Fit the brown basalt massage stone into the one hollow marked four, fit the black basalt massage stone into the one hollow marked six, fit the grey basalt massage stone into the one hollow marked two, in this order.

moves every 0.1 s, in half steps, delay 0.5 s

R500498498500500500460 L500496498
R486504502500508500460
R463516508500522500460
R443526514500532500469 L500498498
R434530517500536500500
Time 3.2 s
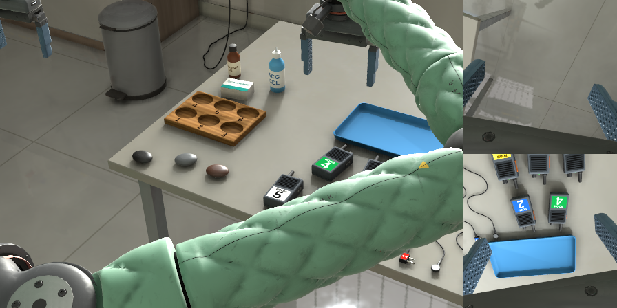C537 R541688551500600500410500544110e572648429 L383692604500600500410500544110e265654559

R432532518500536500500
R432532518500538500500e482504550
R434532517502538500500 L499496496
R434530517502538500500
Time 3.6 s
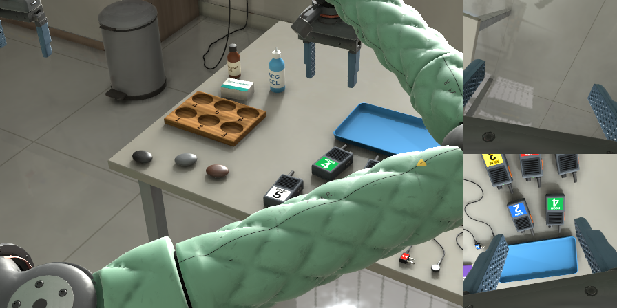C537 R535691553500600500417500555062e571649432 L383692604500600500410500544110e265654559

R430534518500538502500
R430534518500538502500
R434532517500538500500
R434532517500540500500e475510555
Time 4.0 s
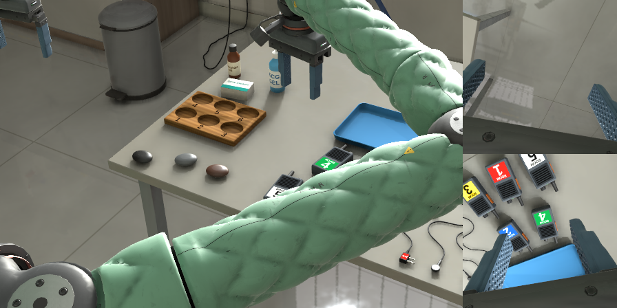C537 R521698558501600500435501576062e568649440 L383693604500600500410500544110e265654559

R436536517500540500500e474510553
R438538515502538500500e474512551
R440544514502538500500
R445548513500538502500
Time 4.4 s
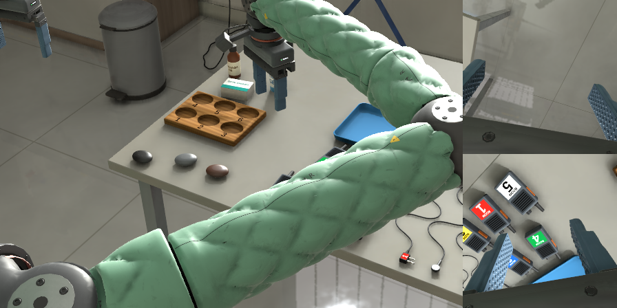C537 R506706562500600500458501591062e564651449 L383693604500600500410500544110e265654559

R449554513500538502500
R453558512502538500500
R457562509502538500500
R463562508500538500500
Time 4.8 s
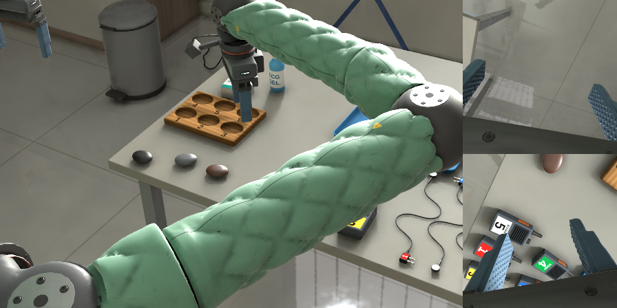C537 R493715566501600500486500599062e560652458 L383693604500600500410500544110e265654559

R468562505500536500500e478530536
R474556504500530502500
R484534503502520502500
R492516499
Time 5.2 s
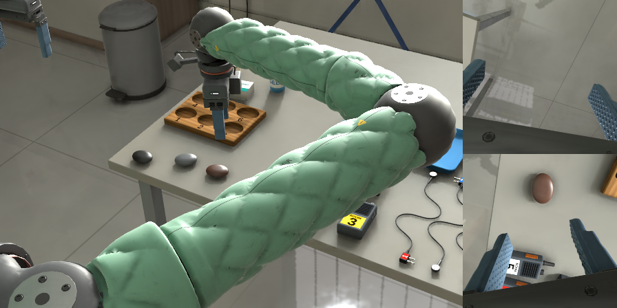C537 R483727569500600500514500599062e556657466 L383693604500600500410500544110e265654559

hold
R502496498500500500500
hold
R504508499500498500500
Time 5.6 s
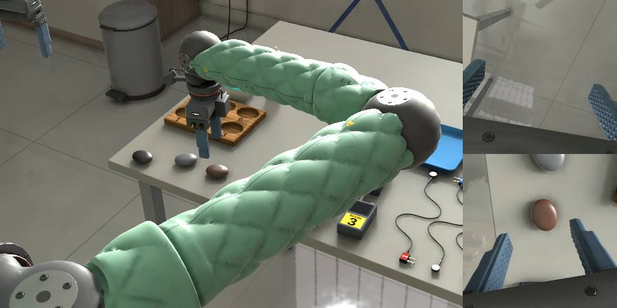C537 R477739571500600500535500594062e553662471 L383693604500600500410500544110e265654559

R508526499500494500500
R510538498500490500500
R510542500500488500500
R506538499
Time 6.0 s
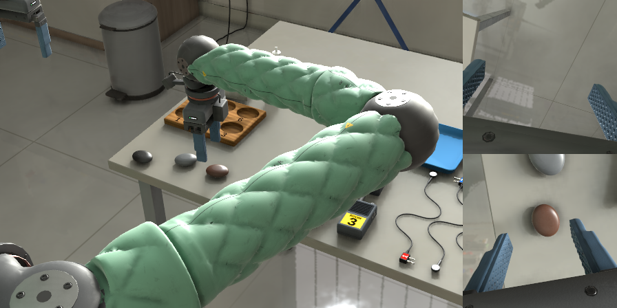C537 R477739571500600500536500593062e553662471 L383692604500600500410500544110e265654559

R504532497502496500500
R502524498502498500500
R502518498500498500490
R502512498
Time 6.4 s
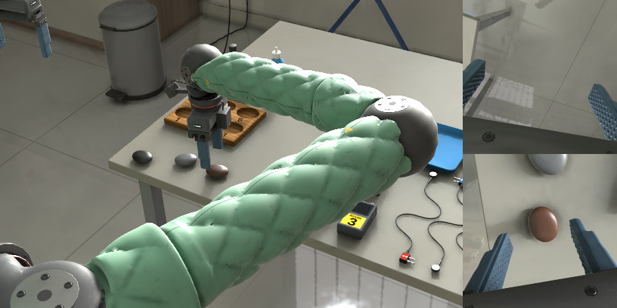C537 R479746571500600500530500595062e553666471 L383692604500600500410500544110e265654559

R502504498
R502500498
R500498498500500500460
R500498498500500500460
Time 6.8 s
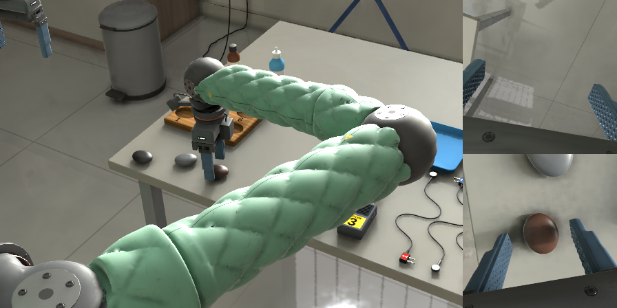C537 R479753571500600500528500596060e553670471 L383692604500600500410500544110e265654559

R500498498500500500463
hold
hold
hold
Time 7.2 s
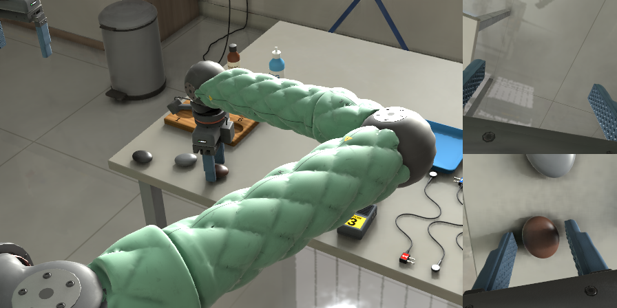C537 R479754571500600500528500596037e552670471 L383692604500600500410500544110e265654559

hold
hold
R501496496
hold
R501494496
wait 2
R502494498
R500474502502502500500
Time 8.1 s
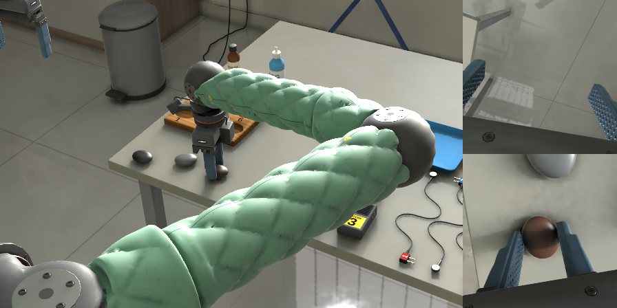C537 R479754571500600500528500596036e552670471 L383693604500600500410500544110e265654559

R498450512502504500500
R494438537500508500500e473478533
R491438566500510500500e456478554 Le513502508
R487454591500512500500e441492571
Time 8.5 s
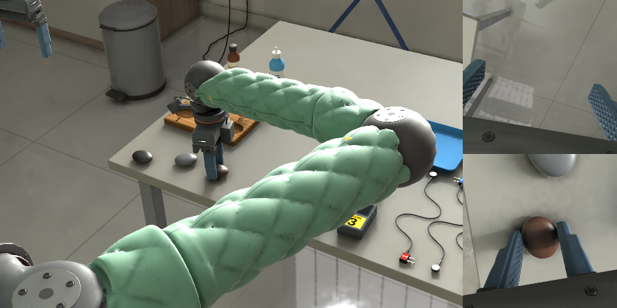C537 R479753571500600500528500596036e553670471 L383692604500600500410500544110e265654559

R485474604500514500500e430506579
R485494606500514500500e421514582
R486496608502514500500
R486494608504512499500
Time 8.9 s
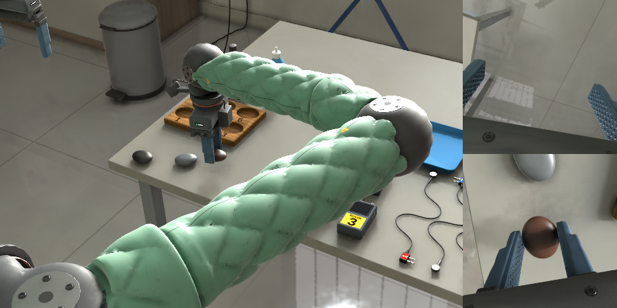C537 R478743579500600500533500595036e549665476 L383693604500600500410500544110e265655559

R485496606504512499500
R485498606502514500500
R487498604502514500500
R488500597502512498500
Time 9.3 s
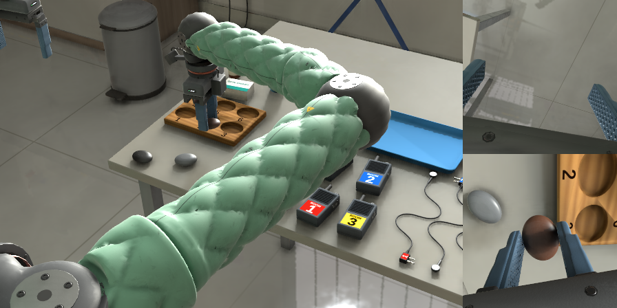C537 R475740602500600499542501591036e535665491 L383693604500600500410500544110e266655559

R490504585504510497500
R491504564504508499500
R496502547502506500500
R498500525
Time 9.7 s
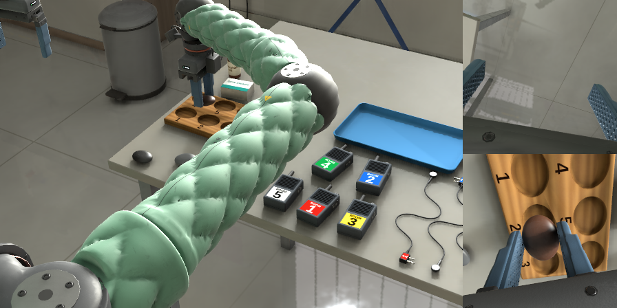C537 R472739625499600499550501586036e516668506 L383692604500600500410500544110e265654559

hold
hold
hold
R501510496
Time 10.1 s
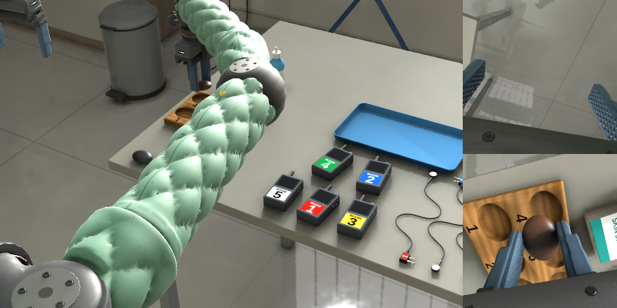C537 R470741640499600500556501583036e498671515 L383693604500600500410500544110e266654559

R499524494502498500500
R497530492502496500500
R499526494
R501522494500498500500
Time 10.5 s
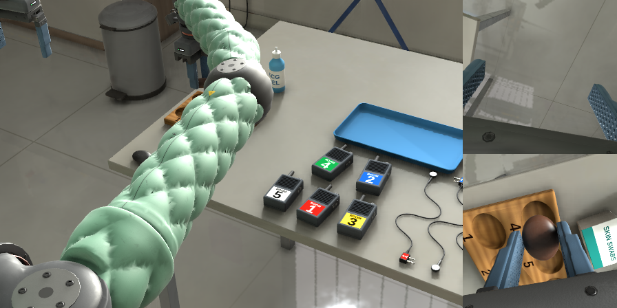C537 R470741641500600500556500583036e496672516 L383692604500600500410500544110e266654559

R501516496
R501512496
R499508496
R499504496
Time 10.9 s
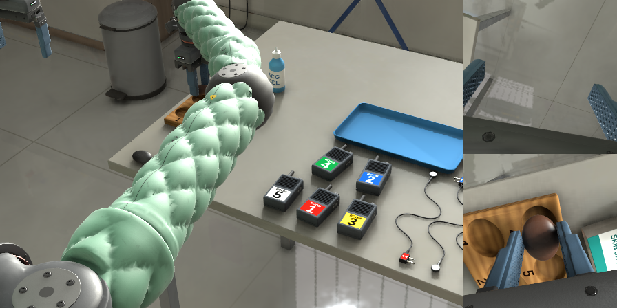C537 R469747641500600501554499584036e496675516 L383693604500600500410500544110e266654559

R499500496500500500510
R501498496
hold
hold
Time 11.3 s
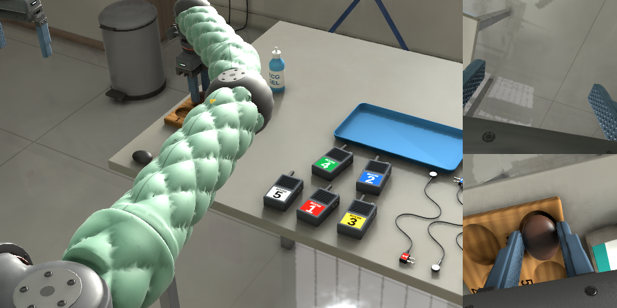C537 R470751640500600501554499584036e496677516 L383692604500600500410500544110e266654559

hold
hold
R496474490
R490452479500500500516
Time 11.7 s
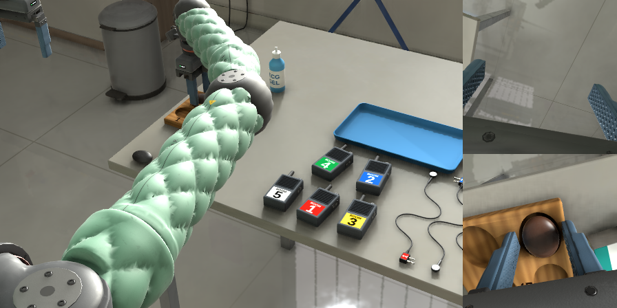C537 R470751640500600500554500584046e495677516 L383692604500600500410500544110e266654559

R475444458500502500500
R458450434500504500500
R448466418500506500500
R442482410500506502500
R440494409498506502500
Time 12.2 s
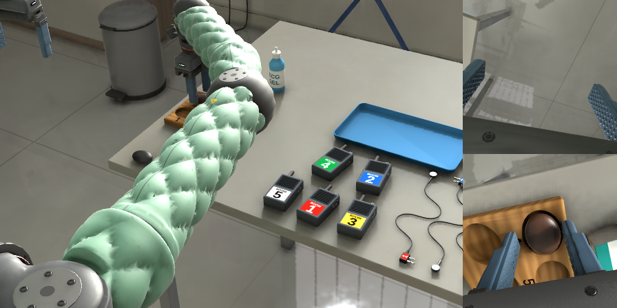C537 R469747639500600500554500584046e498674515 L383693604500600500410500544110e266654559

R440498407e528492483
R437500405498504500500e522492486
R440500407498506500500
R442504410498506500500
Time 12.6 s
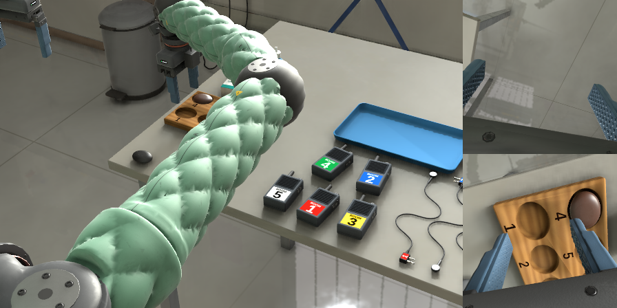C537 R458740624500600501557499582062e512668508 L383692604500600500410500544110e266654559

R447506416
R456510432498504502500
R465510447
R481506469
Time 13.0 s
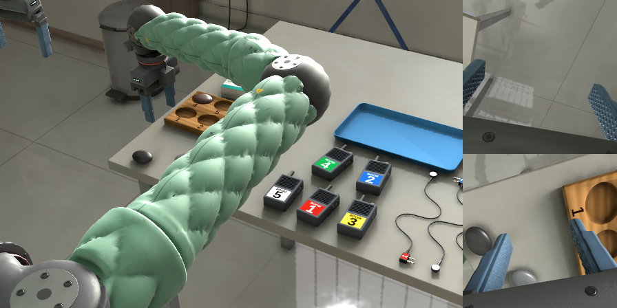C537 R445740605500600501560499580062e520664503 L383692604500600500410500544110e266654559

R494500487500500500500
hold
hold
R507514493500498500500
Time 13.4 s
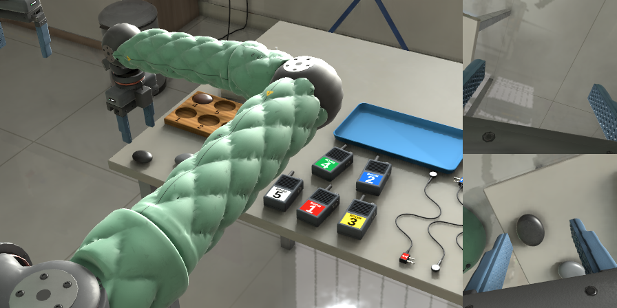C537 R436742591500600500562500578062e523664500 L383692604500600500410500544110e266654559

R512532490500496500500
R512540490
R509534492500498500500
R503526495
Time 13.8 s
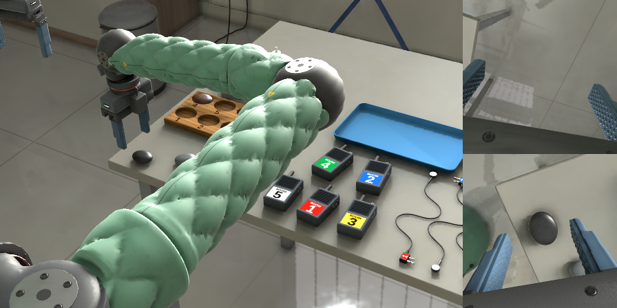C537 R435743589500600500562500578062e523664500 L383693604500600500410500544110e266654559

R501520496500498500490
R502510498
R502504498500500500500
hold
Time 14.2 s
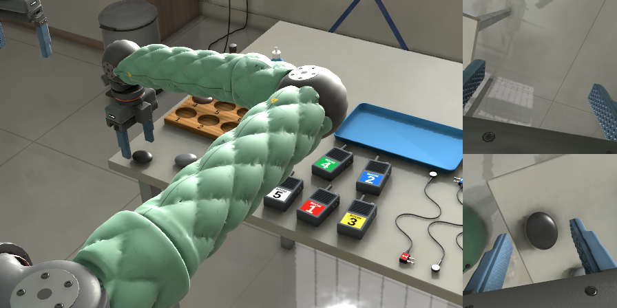C537 R437750588500600500560500580062e525668499 L383692604500600500410500544110e266654559

R500498498500500500460
R500496498500500500460
R502496498500500500490
R501496496500500500490
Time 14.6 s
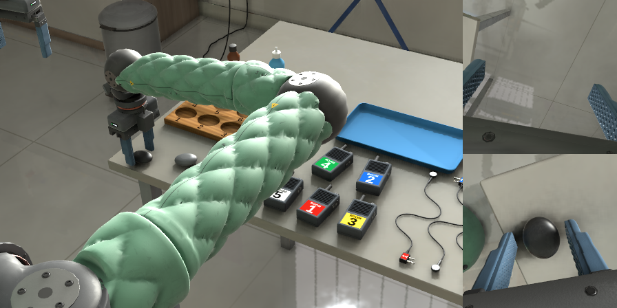C537 R437754588500600500560500580052e524670500 L383692604500600500410500544110e266654559

R501496496500500500490
R500496498
hold
hold
hold
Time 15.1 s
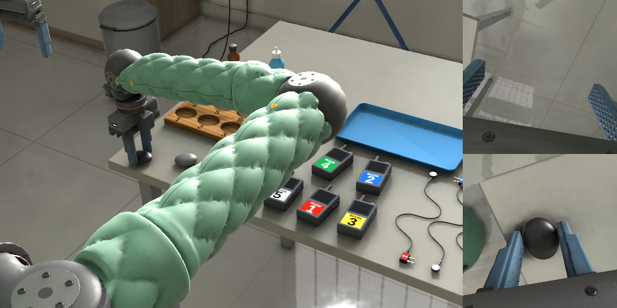C537 R437754588500600499560500580036e524670500 L383692604500600500410500544110e266654559

hold
hold
R504472499
R513450504
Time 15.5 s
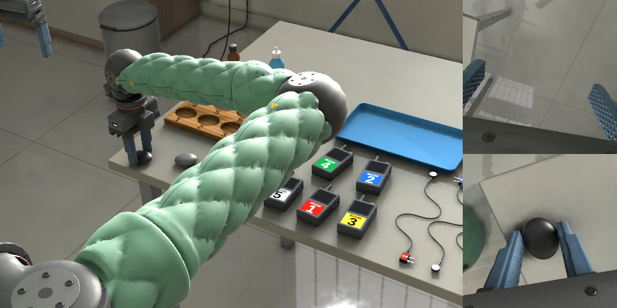C537 R437754588500600499560500580036e524670500 L383692604500600500410500544110e266654559

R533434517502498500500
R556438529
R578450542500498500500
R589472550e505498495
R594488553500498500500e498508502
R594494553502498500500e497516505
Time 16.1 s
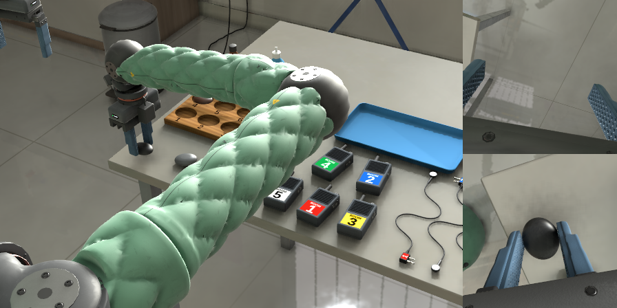C537 R440746589500600500559500580036e526666499 L383692604500600500410500544110e266654559

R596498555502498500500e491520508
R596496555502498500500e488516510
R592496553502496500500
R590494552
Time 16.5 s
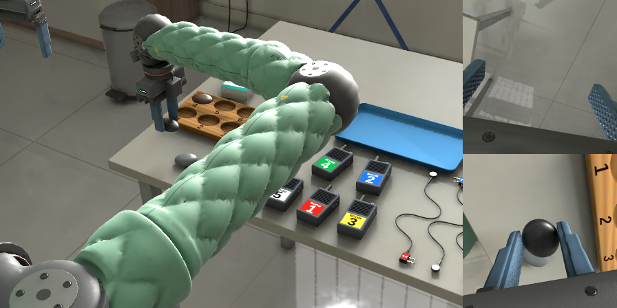C537 R458739600500600499558500581036e529663496 L383692604500600500410500544110e266654559

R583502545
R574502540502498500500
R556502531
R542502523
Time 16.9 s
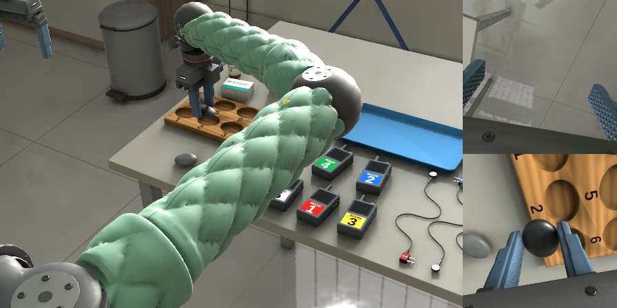C537 R478739612500600500557500582036e529665496 L383692604500600500410500544110e265654559

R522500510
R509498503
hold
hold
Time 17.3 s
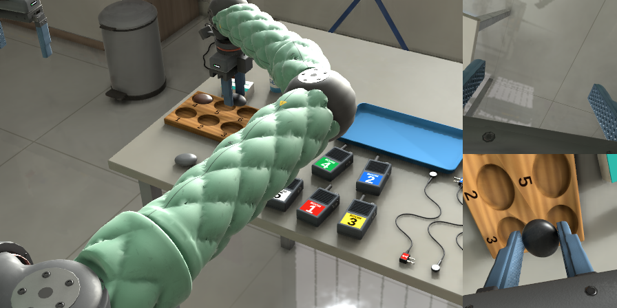C537 R493740621499600500556500583036e527668498 L383693604500600500410500544110e265654559

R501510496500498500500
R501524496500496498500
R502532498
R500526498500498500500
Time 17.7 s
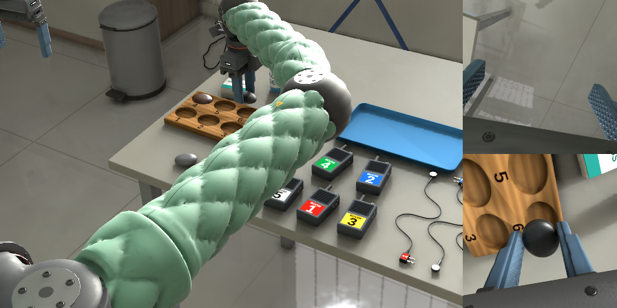C537 R496741623500600501556500583036e526668499 L383692604500600500410500544110e265654559

R500520498500498500500
R499518496500498500500
R501514496
R501508496
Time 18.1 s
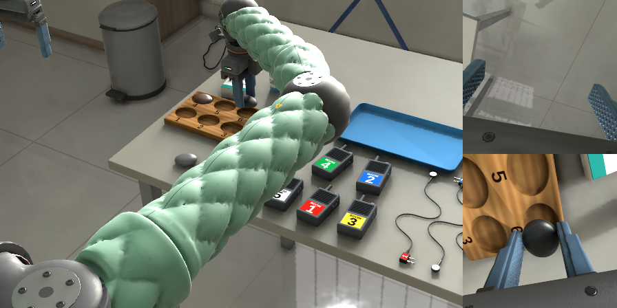C537 R496745623501600500554499584036e525671499 L383692604500600500410500544110e265654559

R502504498
R500500498500500500510
hold
hold
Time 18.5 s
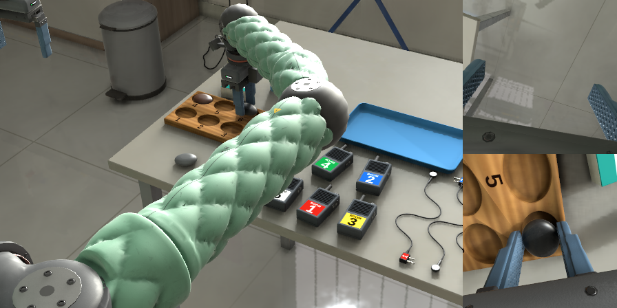C537 R496750622500600500553500585036e525673499 L383692604500600500410500544110e265654559

R502496498
hold
hold
hold
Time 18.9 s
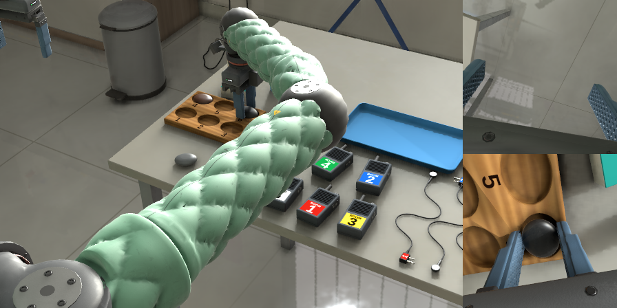C537 R496751623500600500553500585046e524674500 L383692604500600500410500544110e265654559

R497476492500496500500
R489456486500492500516
R474446468502484500500
R457452446500474500500
R444464432500466500500
R435478426500464500500
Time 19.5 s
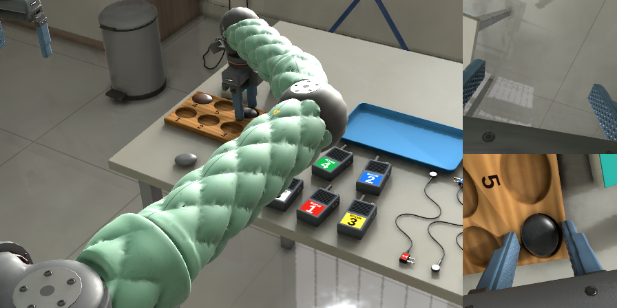C537 R496751622500600500553500585046e525673499 L383693604500600500410500544110e265654559

R432494422498466502500e516496487
R430498421498464502500
R430500421498464502500
R432502420500464500500
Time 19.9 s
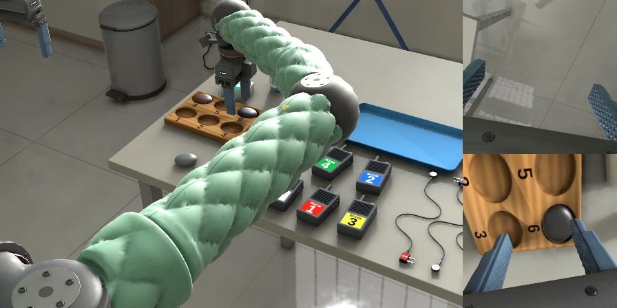C537 R489741615501600500540499592062e531667494 L383692604500600500410500544110e265654559

R435504426500466500500
R442508433498470500500
R452510445498476502500
R462510458498480502500
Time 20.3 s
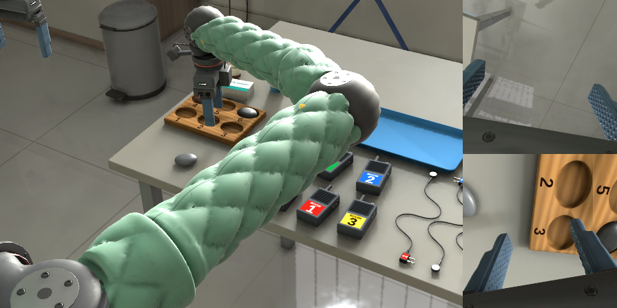C537 R475740600501600501515499599062e537664489 L383693604500600500410500544110e265654559

R482504475
R494500489500496500500
hold
hold
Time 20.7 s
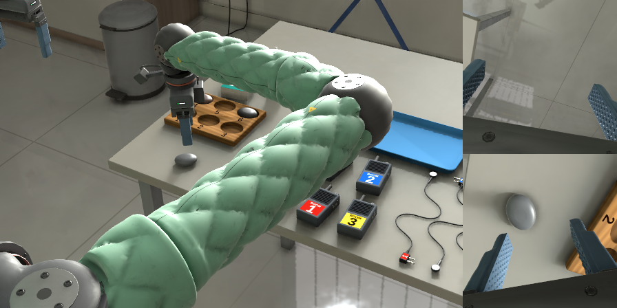C537 R462741585501600501492499600062e540665486 L383692604500600500410500544110e265654559

R509514503500508500500
R515532506498516500500
R515540504498514500500
R511534502500510500500
